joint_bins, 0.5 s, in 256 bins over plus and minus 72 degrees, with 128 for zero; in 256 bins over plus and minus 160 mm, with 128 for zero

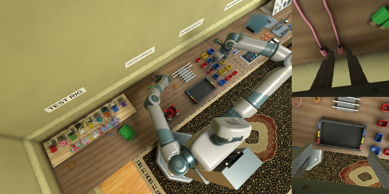R joints -5 124 15 113 124 -85 28, 439 -460 402, 0 0 -100, 0 -100 0, 128. L joints 84 -13 -119 57 53 -55 -89, 789 -171 33, 66 -4 -75, 6 100 0, 27. Torso joints 695. Base. Camera 196 372 1353, 32 -24 -92, -59 -81 0

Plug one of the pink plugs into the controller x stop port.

128 128 128 128 128 128 128 255 124 128 132 124 125 128 124 0 128 128 128 128
